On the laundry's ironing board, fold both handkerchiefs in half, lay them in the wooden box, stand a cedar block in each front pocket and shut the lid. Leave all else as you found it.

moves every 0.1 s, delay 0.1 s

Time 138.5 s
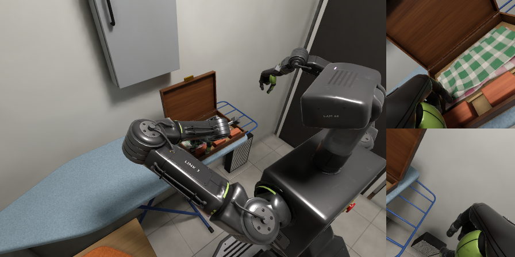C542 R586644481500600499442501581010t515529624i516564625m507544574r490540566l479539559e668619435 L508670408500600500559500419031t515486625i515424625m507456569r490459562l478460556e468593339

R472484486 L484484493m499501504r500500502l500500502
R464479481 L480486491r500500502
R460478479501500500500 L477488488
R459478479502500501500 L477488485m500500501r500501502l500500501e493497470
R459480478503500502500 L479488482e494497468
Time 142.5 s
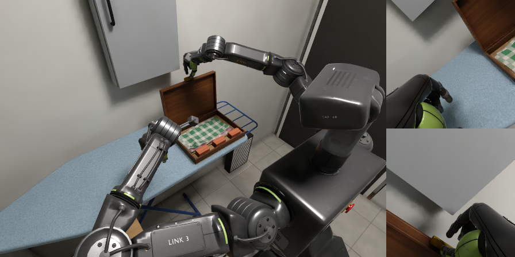C542 R493617469486597520444475579004t515534624i516561625m507544574r490540566l479539559e588599436 L469643374500600501559501419029t515484624i515423625m506457574r490460566l479461560e461605281

R512505486501500501500t500505499i500496499m500500499r500500499
R517502480502500502500t501511497i502489497m500500497r500500497l501501498
R521501474504500503500t502516494i503484494l501500497
R525502469506500505500i502487495m500500497r500500497l501500497
R527505467508499506500t501508497i501491497l500500499
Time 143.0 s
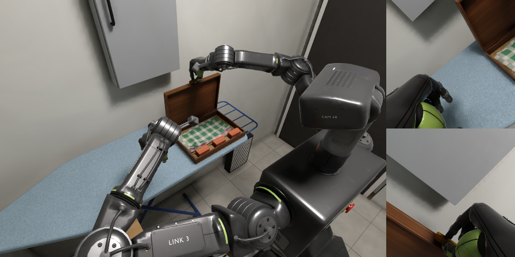C542 R501618457481594527445467577000t516540623i516556624m507544571r490540563l479539557e599598440 L469643374500600501559501419029t515484624i515423625m506457574r490460566l479461560e461605281

R527508467510499508500t500502500i500498500m500500501r500500501l500500501
R526510467512500509500t500499500i500502500
R525513469513501510500t500497500i500504500
R524516471513501510500t500495500i500506500
R523518472511500509500t500482501i499517501m500500501r500500501l500500501
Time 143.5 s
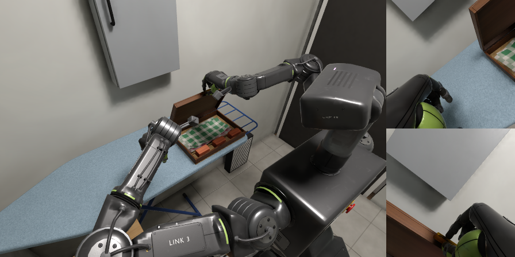C542 R513623440466581547453442566000t515537623i516560624m507544572r490540564l479539558e607599443 L469643374500600501559501419029t515484624i515423625m506457574r490460566l479461560e461605281

R522520473509500507500t500483501i499514501m500500502e495498498
R520524474506500504500t500487501i499510501r500500501l500500501e491488493
R519527476503500502500t500494500r500500501l500500501e488483490
R517530479e484483487
R516532482e481485486
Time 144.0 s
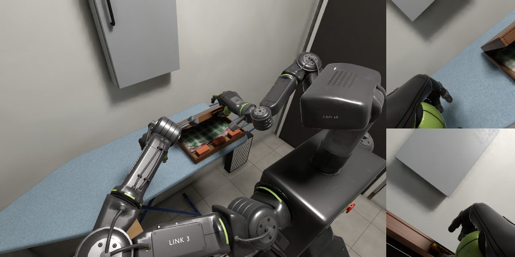C542 R523636427459573555457432559027t515518624i515575625m507544574r490540566l479539559e602594439 L469643374500600501559501419029t515484624i515423625m506457574r490460566l479461560e461605281

R514535484499501498500e478489486
R512536486e475493487
R510536489498500498500t499500500e477504491
R508534492498500498500
R506530494498500498500
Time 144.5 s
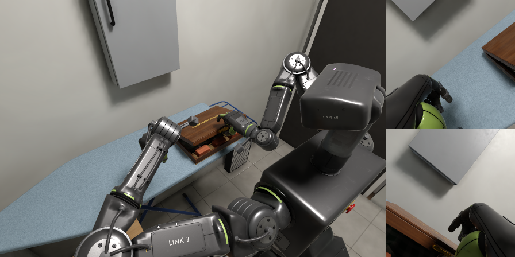C542 R528654420461575553456434561028t515517624i515575625m507544574r490540566l479539559e589595435 L469643374500600501559501419029t515484624i515423625m506457574r490460566l479461560e461605281

R505525496498500498500t500501500
R503520498t500502500
R502516498499500499500
R502513498
R502511499t500503500
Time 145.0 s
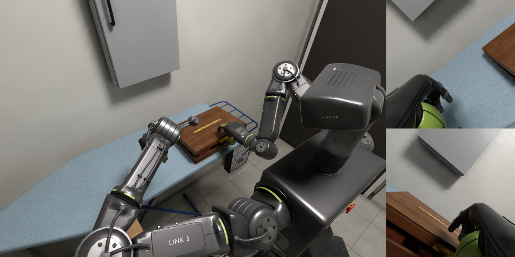C542 R529665418463577551454437563028t515517624i515575625m507544574r490540566l479539559e584602435 L469643374500600501559501419029t515484624i515423625m506457574r490460566l479461560e461605281

R502509499499500500500
R502507500
R501505500t501502500
R501505500
R501504500
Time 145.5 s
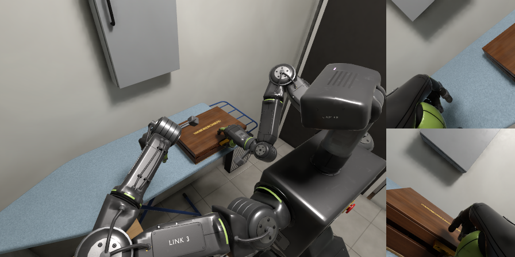C542 R529668418463578551454437563027t515518624i515575625m507544574r490540566l479539559e583605435 L469643374500600501559501419029t515484624i515423625m506457574r490460566l479461560e461605281

R501504500
R501503500
R502503500
R502504500
R501504500
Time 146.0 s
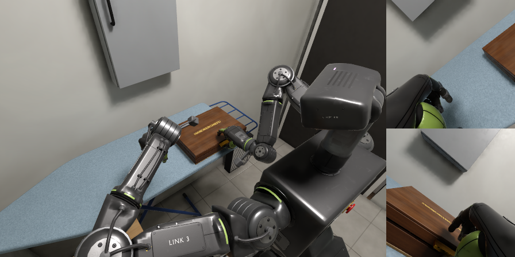C542 R529670418463578551454437563027t515518624i515575625m507544574r490540566l479539559e582606435 L469643374500600501559501419029t515484624i515423625m506457574r490460566l479461560e461605281

R501504500t500502500
R501504500
R502504500
R502503499
R502503499
